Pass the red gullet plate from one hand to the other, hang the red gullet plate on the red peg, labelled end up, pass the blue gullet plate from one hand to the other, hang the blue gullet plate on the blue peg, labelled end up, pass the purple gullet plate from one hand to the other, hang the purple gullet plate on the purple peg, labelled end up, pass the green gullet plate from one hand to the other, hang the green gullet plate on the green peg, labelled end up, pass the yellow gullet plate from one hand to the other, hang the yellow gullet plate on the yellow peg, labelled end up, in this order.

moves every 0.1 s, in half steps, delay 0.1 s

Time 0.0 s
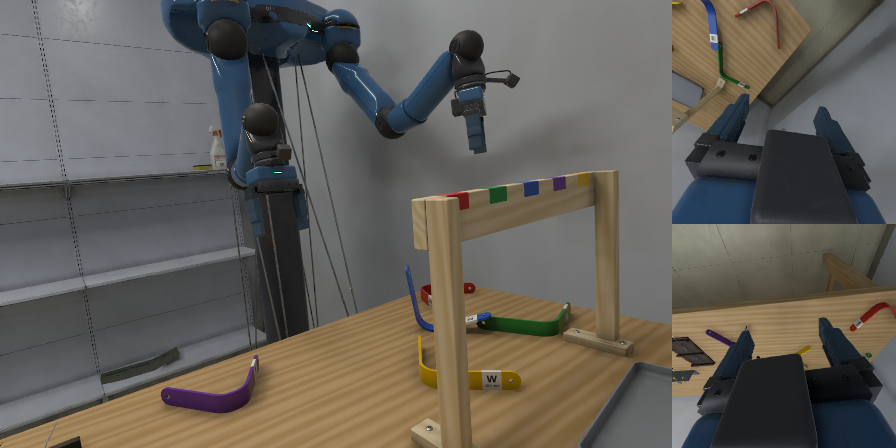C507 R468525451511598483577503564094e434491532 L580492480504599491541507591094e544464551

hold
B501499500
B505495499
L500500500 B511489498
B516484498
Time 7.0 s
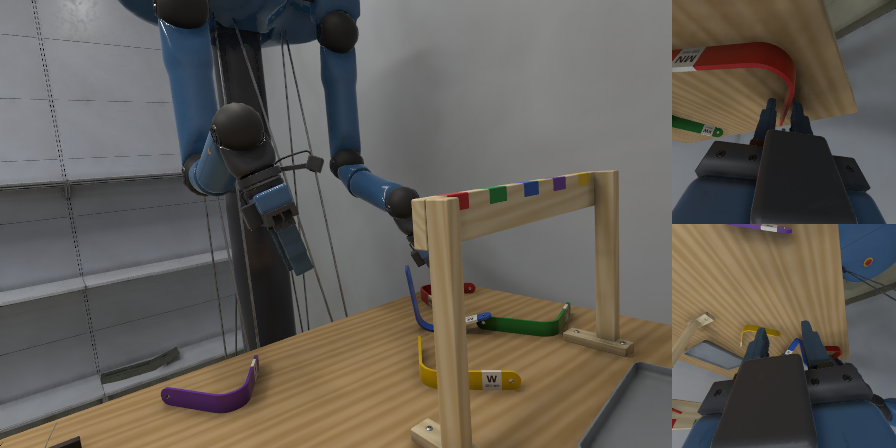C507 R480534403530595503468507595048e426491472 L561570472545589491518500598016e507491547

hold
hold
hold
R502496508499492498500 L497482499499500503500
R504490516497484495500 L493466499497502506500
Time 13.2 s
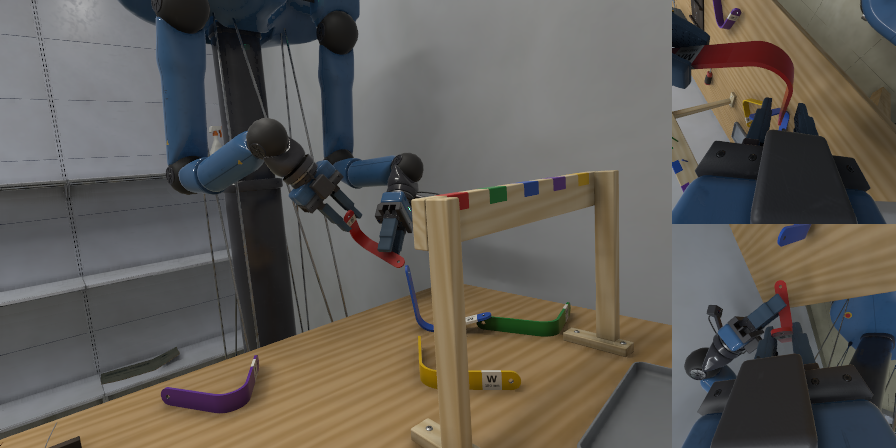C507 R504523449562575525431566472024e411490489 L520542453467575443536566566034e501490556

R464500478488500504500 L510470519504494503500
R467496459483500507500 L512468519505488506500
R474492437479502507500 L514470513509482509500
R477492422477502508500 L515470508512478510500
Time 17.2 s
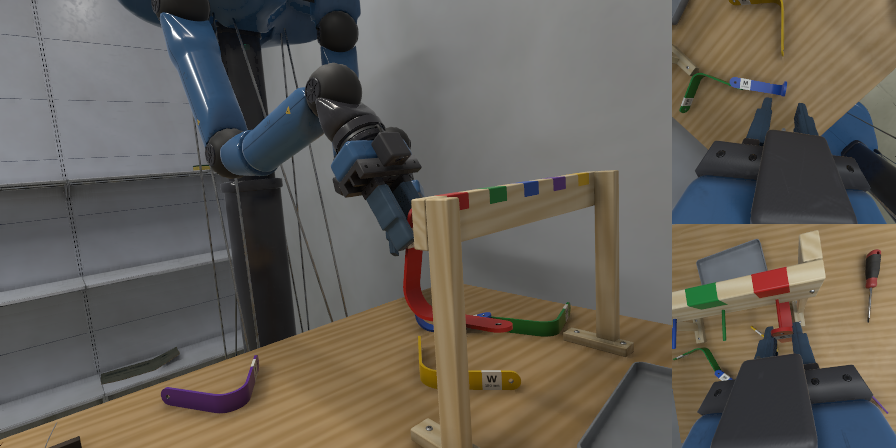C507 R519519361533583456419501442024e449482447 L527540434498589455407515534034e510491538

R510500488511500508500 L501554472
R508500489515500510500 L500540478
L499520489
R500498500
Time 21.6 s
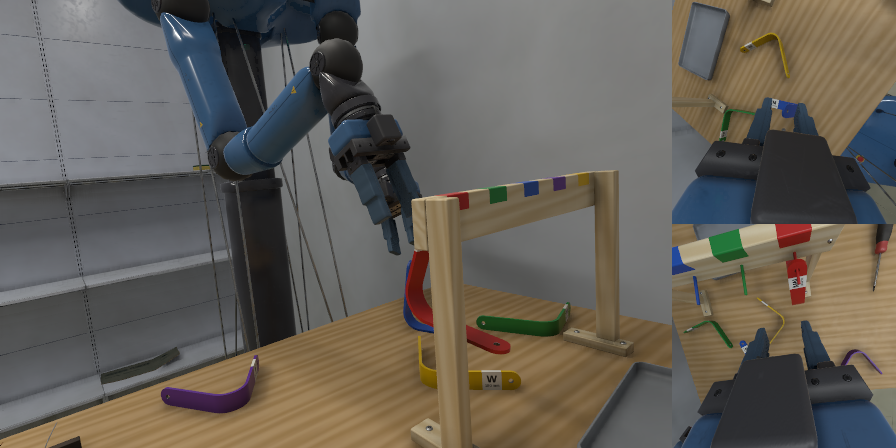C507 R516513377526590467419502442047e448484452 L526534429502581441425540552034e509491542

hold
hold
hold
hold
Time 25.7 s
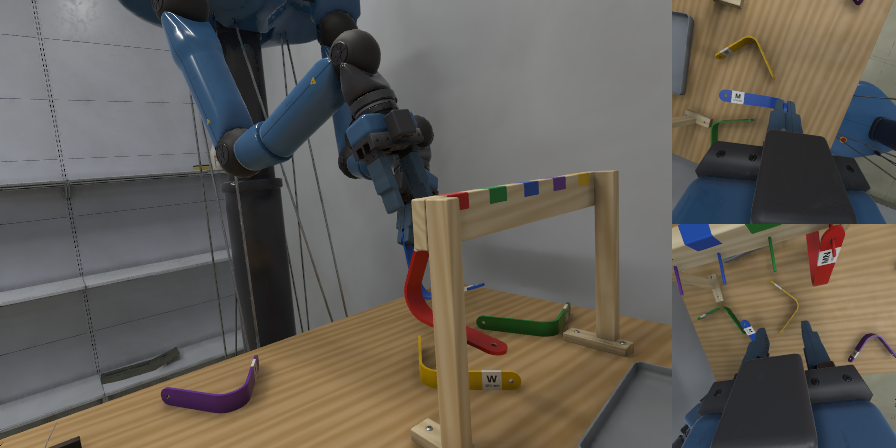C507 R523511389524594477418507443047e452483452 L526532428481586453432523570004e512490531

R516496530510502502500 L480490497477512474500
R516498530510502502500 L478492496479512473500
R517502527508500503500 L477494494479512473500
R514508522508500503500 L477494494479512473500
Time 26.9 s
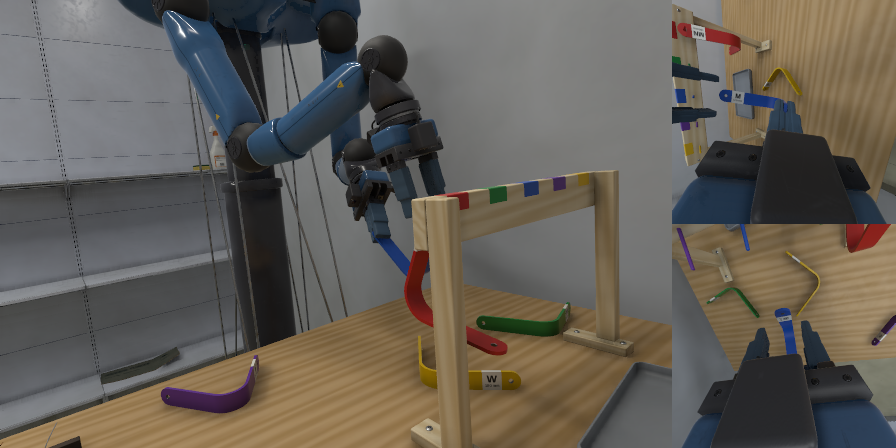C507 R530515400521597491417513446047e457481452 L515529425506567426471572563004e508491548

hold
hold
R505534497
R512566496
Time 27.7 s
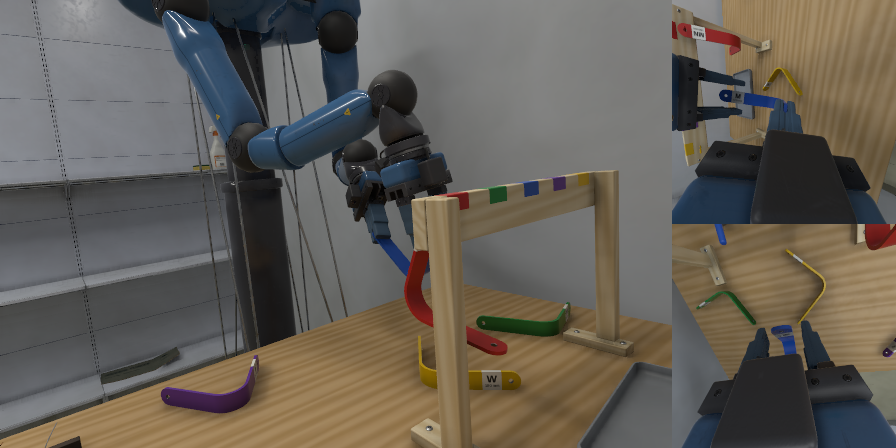C507 R533529399520597491417513446047e457481452 L515529425506567426471572563004e508491549

hold
hold
hold
R500500500502500499460
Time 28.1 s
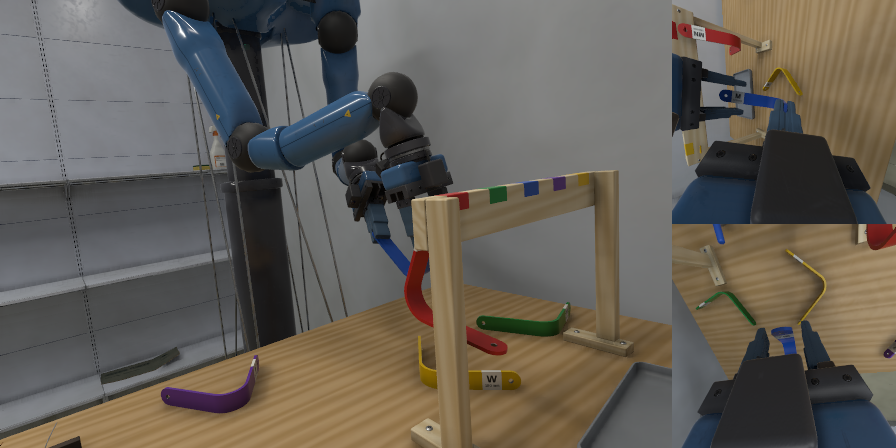C507 R533529399521597491417513446047e457481452 L515529425506567426471572563004e508491549

R500500500502500499460
R500500500500500500460
hold
hold
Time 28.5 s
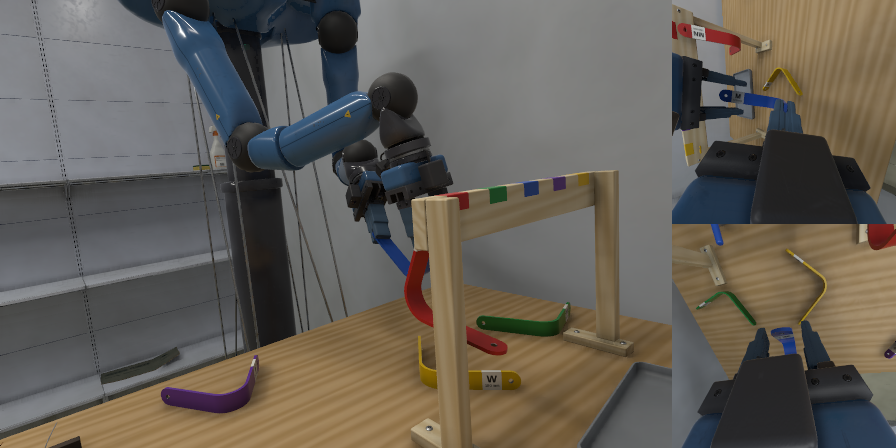C507 R533529399521597491417513446037e457481452 L515529425506567426471572563004e508491549

R499498503500500500462
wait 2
R500500500
hold
L499498498
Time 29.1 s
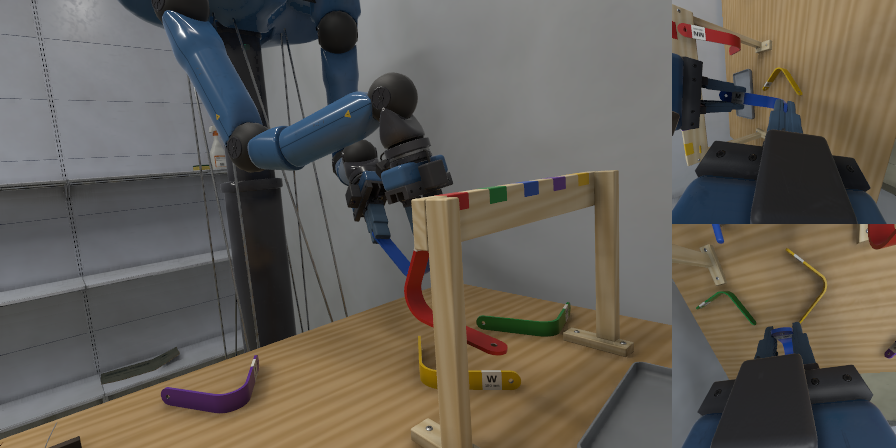C507 R533529399521597491417513446024e457481452 L515529425506567426471572563004e508491549

hold
hold
R498498501500500500500
hold
hold
R501500502 L500500500500500500520
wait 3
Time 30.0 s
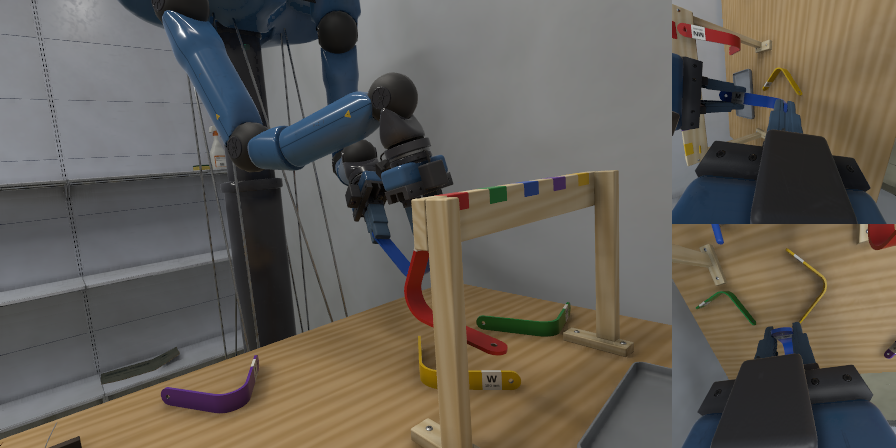C507 R533529399521597492417513446024e457481452 L515529425507567426471572563010e508491548

hold
hold
L500498504
R503492494496500497500 L498486514500498500500
R508484489491500496500 L498476526499496503500
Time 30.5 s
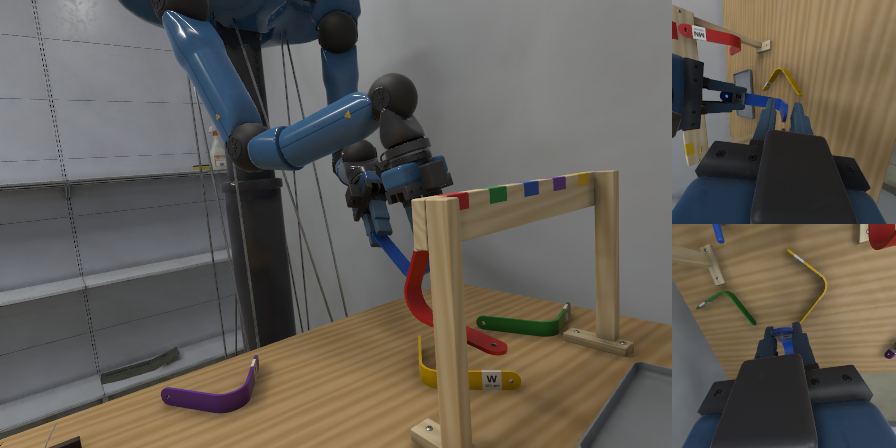C507 R533529399521597491417513446024e457481452 L515529425506567426471572563024e508491549

R511476490486498496500 L500472534497494508500
R513470491482498496500 L504470538498490513500
R519468485477500494500 L511470542498486514500
R523470479475500491500 L518474543498484517500
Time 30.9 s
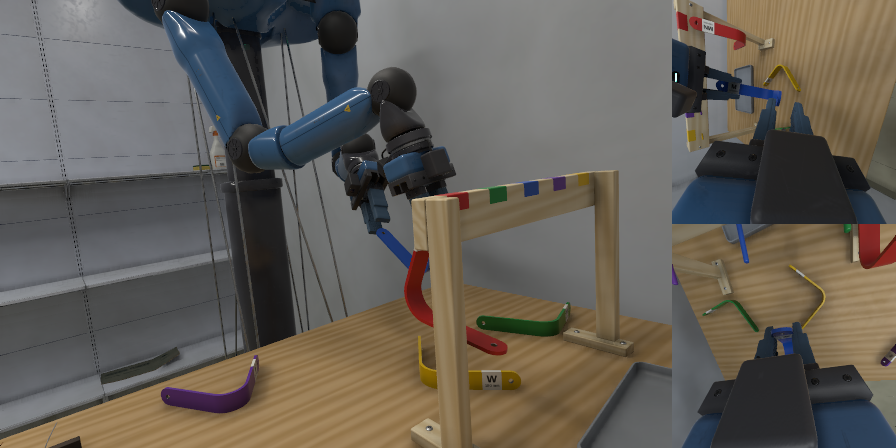C507 R535525396524595481418510444024e457481453 L515523432507566426464571560024e508491555

R525474471473498492500 L528480540498480522500
R528480467473498492500 L532486535497480524500
R526486468478500493500 L530492527497482520500
R522492473484500495500 L526498520498486514500
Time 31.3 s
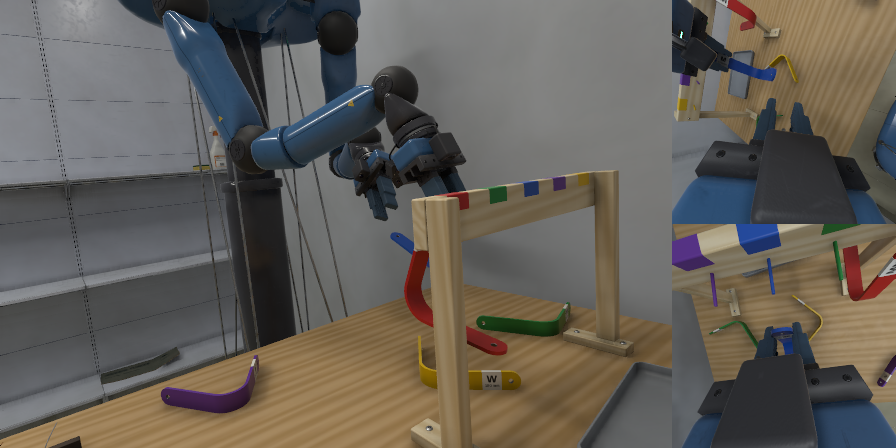C507 R541519390530588463419504442024e457482455 L521518441506566425445565553024e505489563

R517496477488500495500 L521498514499490512500
R511500483492500497500 L515500510498492510500
R506500490 L508500507
R503498496 L505500504500498500500
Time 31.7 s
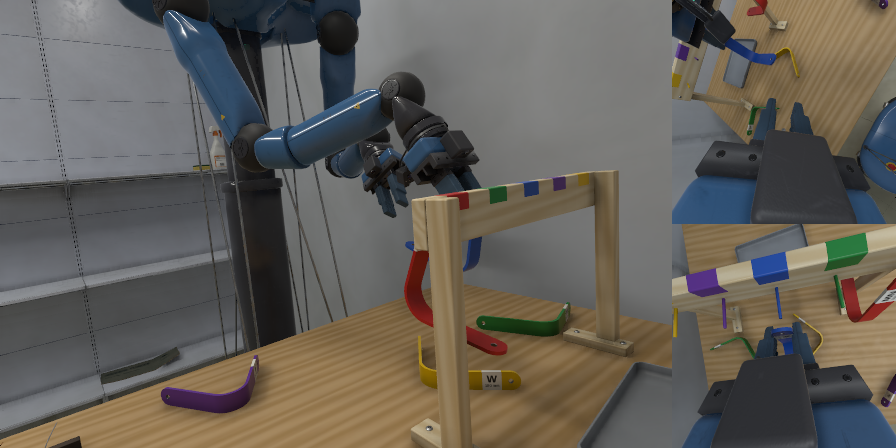C507 R545519384533582454419500442024e459481454 L526518445506566425434559546024e503488566

R502498499 L503498501500498500500
R500498500
L500500500
hold
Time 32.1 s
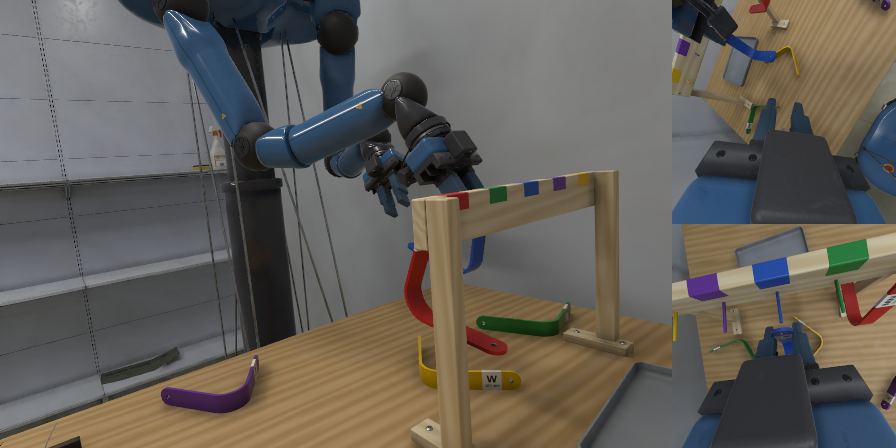C507 R546519384533582454419500442024e460480454 L526518445507566425433559546024e503488566

R500498500
R504500495499500498500
R508500489
R507500487497500499500
R508500489
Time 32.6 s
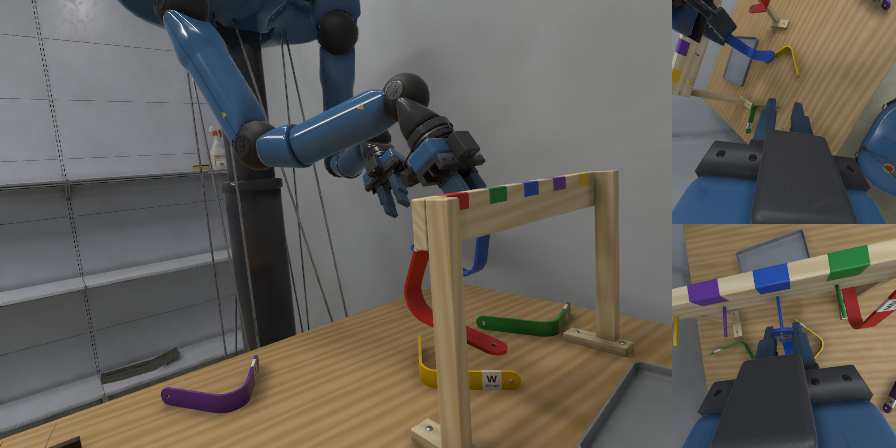C507 R547519382534582453419501442024e460480453 L526518445507566425433559546024e503488566

R510502488496500497500
R511502483493500495500
R513500482489500492500
R512500485485500490500
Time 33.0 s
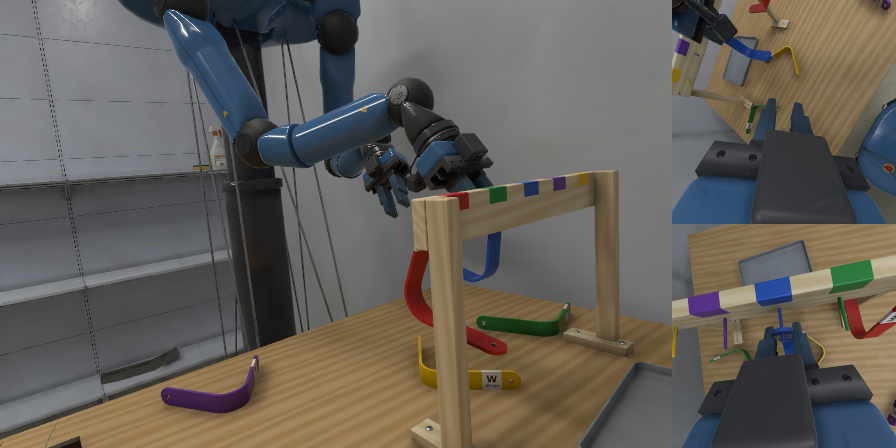C507 R549520379536578450419500442024e461479452 L526518445507566425433559546024e503488566

R507500492
R501498497496498497500
hold
hold
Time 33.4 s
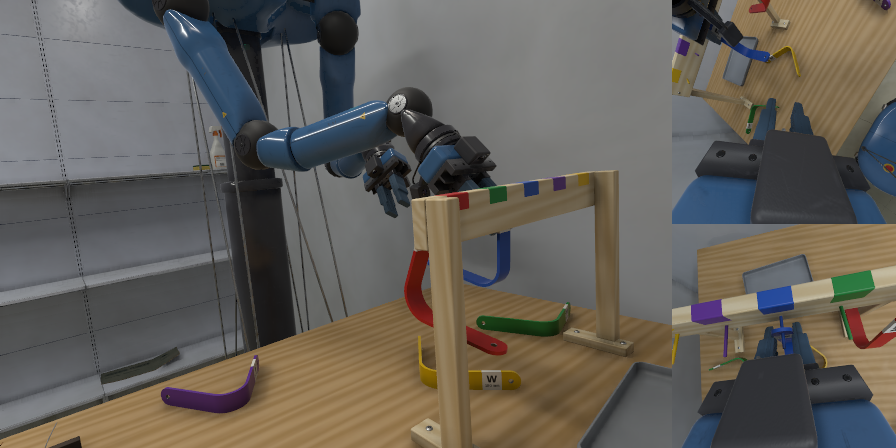C507 R551520377540574445419500441024e461480453 L526518445507566425433559546024e503488566

R499500503500500500515
hold
hold
R500498500
hold
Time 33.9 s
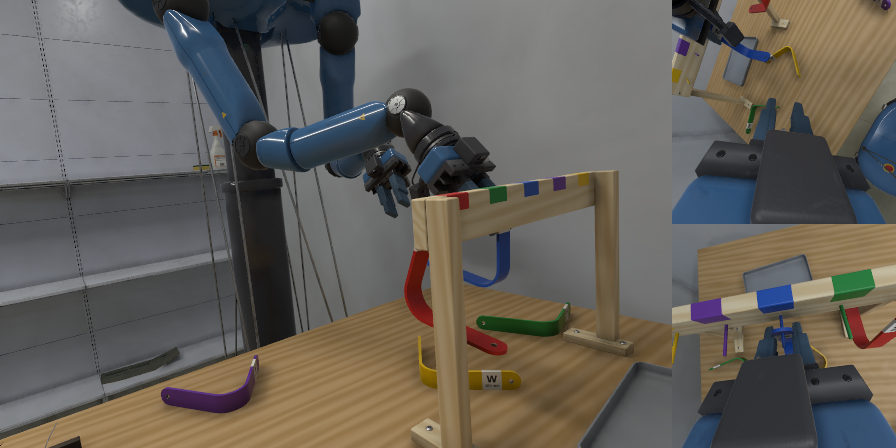C507 R550520377540574445419500441028e460480453 L526518445507566425433559546024e503488566

hold
R497500504
R485496515 L499500498498496505500
R469492527 L499498498499490512500
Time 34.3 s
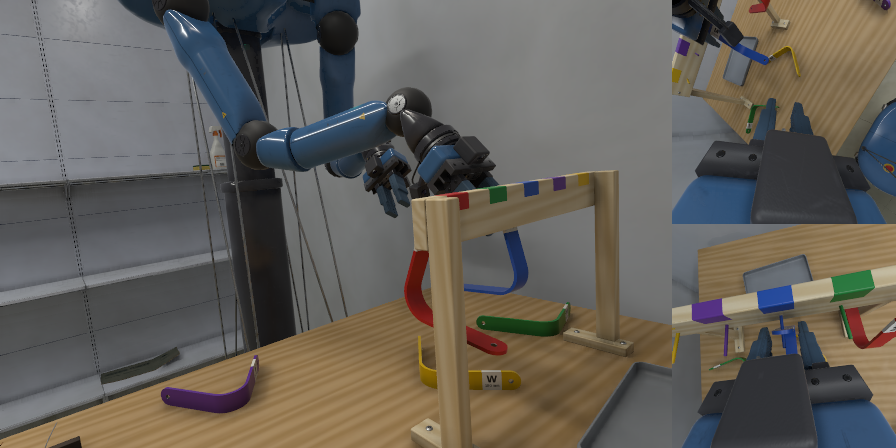C507 R550520377540574445419500441039e460480453 L526518445507566425433559546024e503488566

R452494530 L499498498499486516500
R438498528 L499498498497482520500
R424504527501498502500 L500500496496478522500
R413510523502494504500 L500500496496478527500
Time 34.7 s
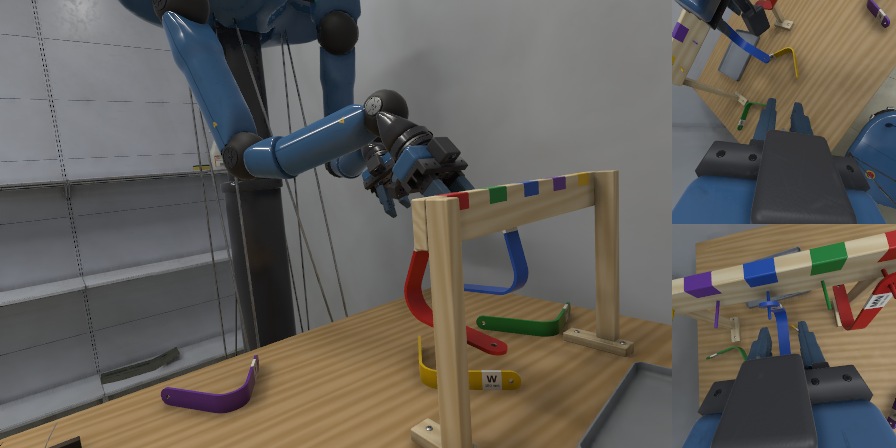C507 R538519384540574446419500441039e447487461 L526518444507566425421549536024e503489565

R406516515503492505500 L501500493496476527500
R402520506504490507500 L502500495496476527500
R402524502506486508500 L500498496496476527500
R402526499506484508500 L500498496497476529500
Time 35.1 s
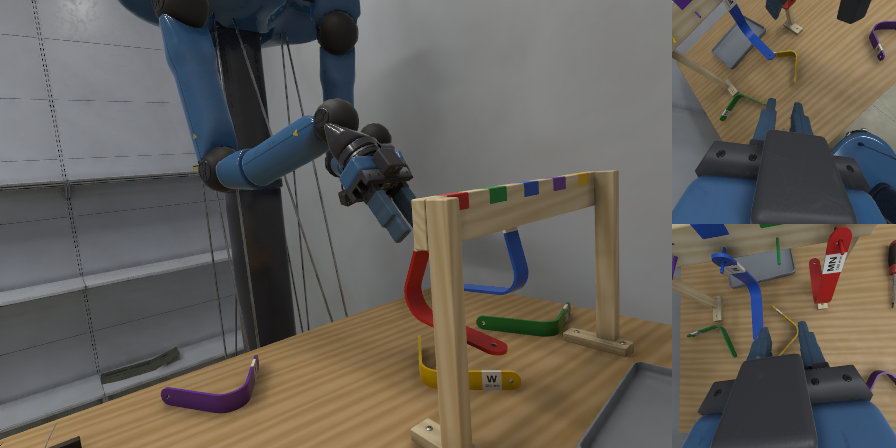C507 R520522387540576449423499436039e436490467 L526518443507565424408534521024e503489564

R403526497505484509500 L500500496496476527500
R402526495505484509500 L502500495496476527500
R402526495505482509500 L502500495496478527500
R402528495505482509500 L502498495497478529500
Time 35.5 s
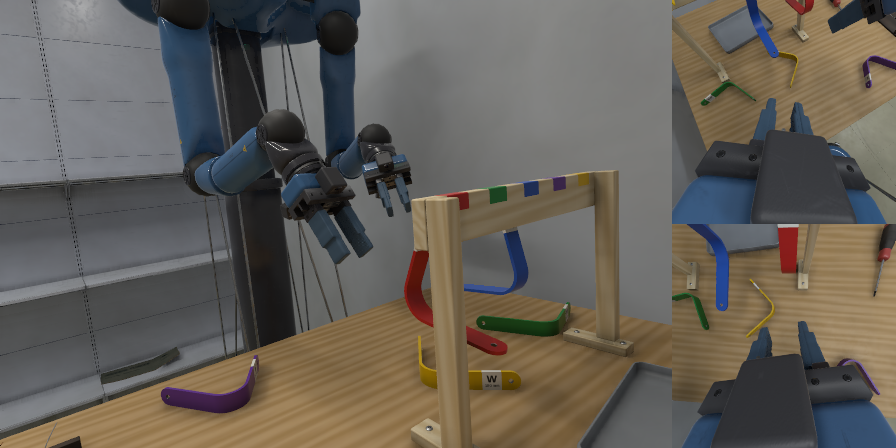C507 R496528387542581459433497426039e424491476 L527518442507564424401511500024e503489563

R402530495506482508500 L499498494497476529500
R402530495506482508500 L499500494496476527500
R403528492505482506500 L502500495496476527500
R403530492505482506500 L502500495496476527500
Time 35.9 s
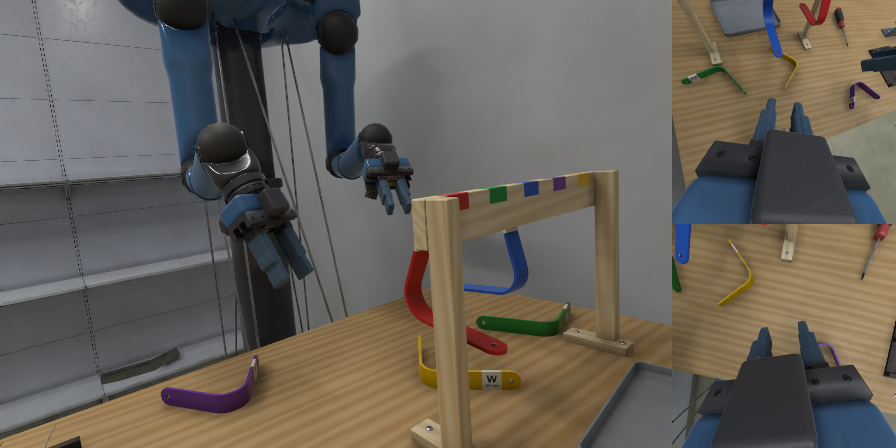C507 R477534386542585468443497418039e423491479 L527518441507564424402492484024e504489563

R402530495504482507500 L500500496496478527500
R402532495504482507500 L500500496497478529500
R403532492505486506500 L500500496497476529500
R406534488505488504500 L502500495496476527500
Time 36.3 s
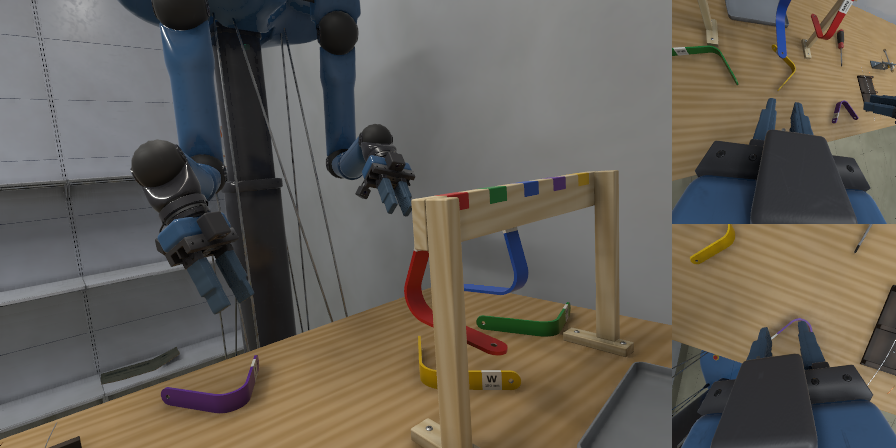C507 R452541385543588478457499410039e423491477 L527518439507564423412469466024e504489561

R415544488502490504500 L501500493496478527500
R425550490502494504500 L499500494494478528500
R442546492502496504500 L500498496494478528500
R459538490 L501498497496478527500
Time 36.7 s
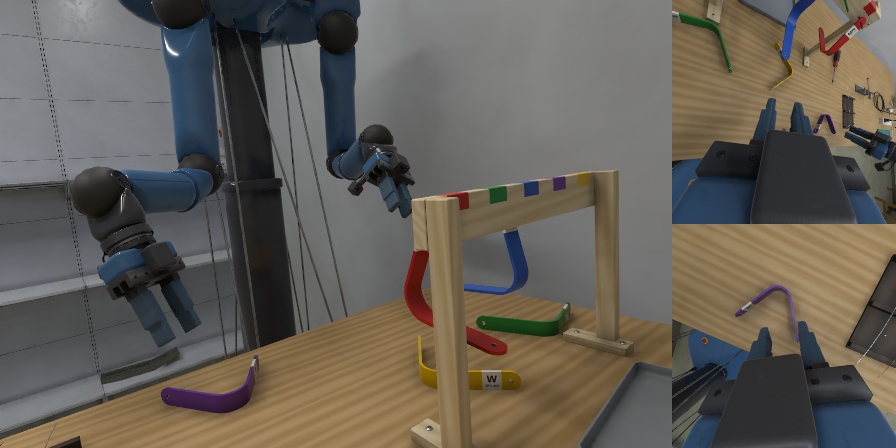C507 R434551383543589483463500407039e422491471 L527518438507563422428450453024e504490561

R474532493 L503500496497480524500
R486524496 L500500496499484519500
R495516498 L501500497498490514500
R499508498 L501498497498494510500
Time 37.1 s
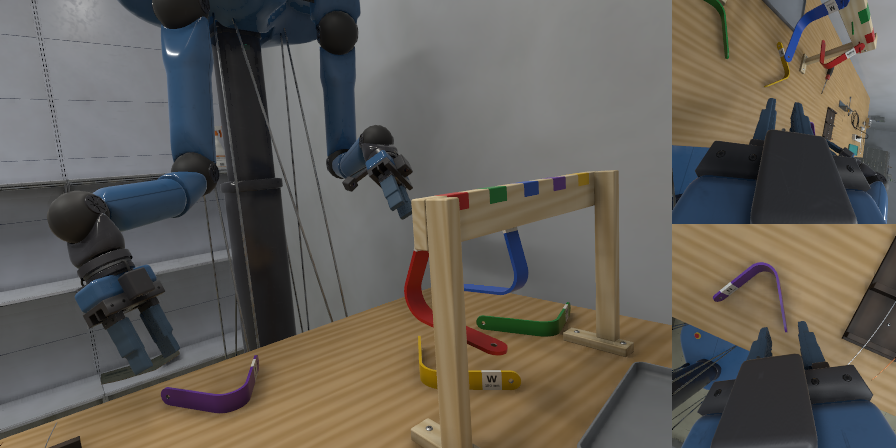C507 R430557382543589483463500407039e421491468 L527518437508563422443439445024e504490560

L500498500498496505500
hold
L500500500500498500500
L500500500
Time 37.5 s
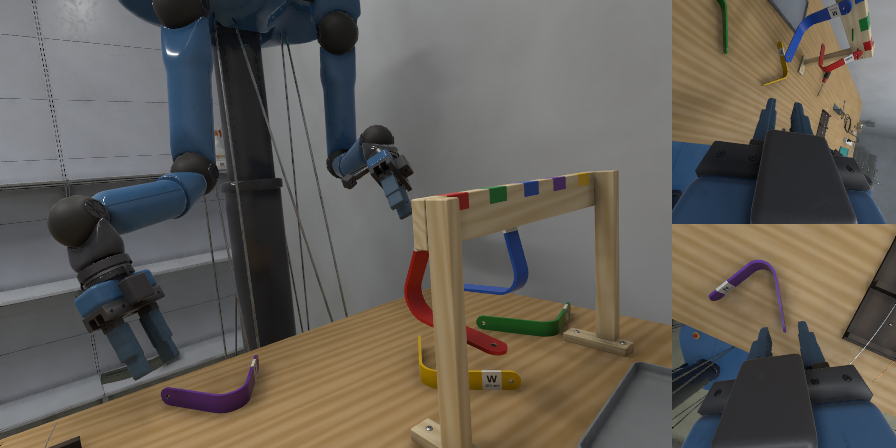C507 R429558381542589483463500407039e421491468 L527518437507562422448435444024e504490560

hold
hold
R514530497500500500494
R528558492
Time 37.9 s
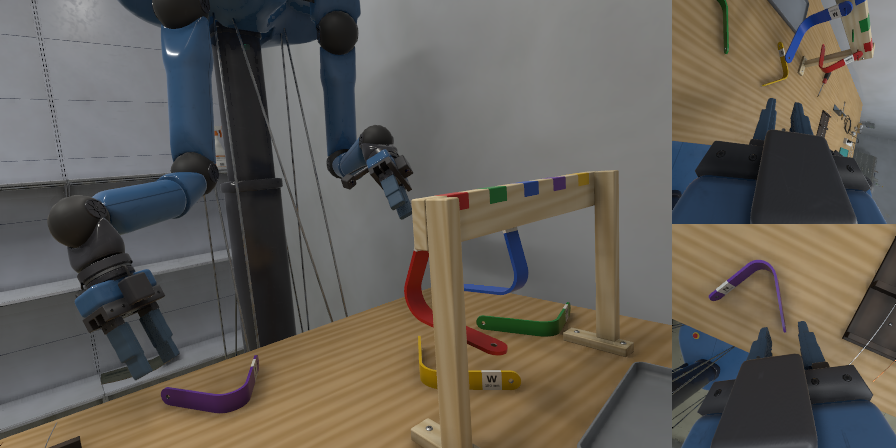C507 R430559381542589483463500407039e421491468 L527518437508562422448436443024e504490560

R528556492
R519538492500502500500
R510520497
hold
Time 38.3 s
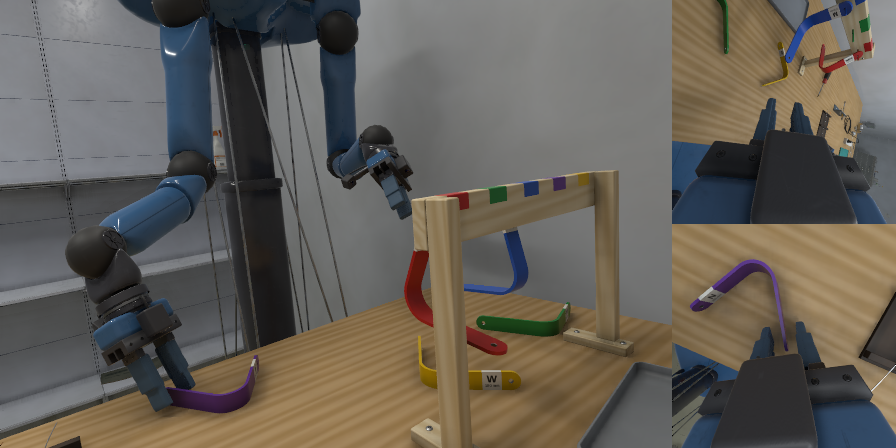C507 R435570380542589483463500407033e421490464 L527518437508562422448436443024e504490560

hold
hold
hold
R499500498500500500466
hold
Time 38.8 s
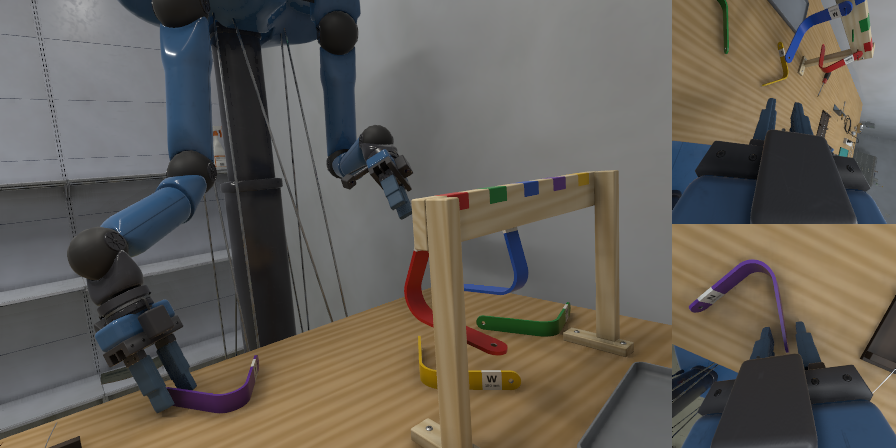C507 R435570380542589483462500407033e421490464 L527518437508562422448436443024e504490560

R500498500
hold
hold
hold
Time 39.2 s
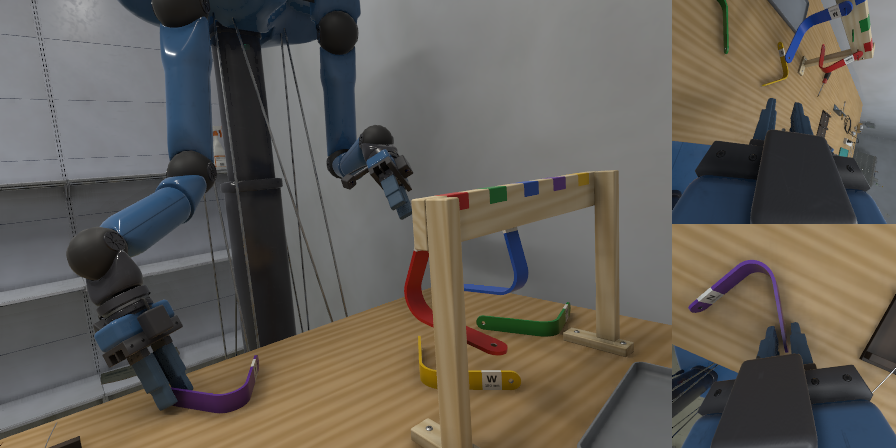C507 R435570380542589483462500407013e421490464 L527518437508562422448436443024e504490560

hold
hold
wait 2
R501480502502502499500 L498502496500498500524
R503460505506504499500 L495502494498498501500
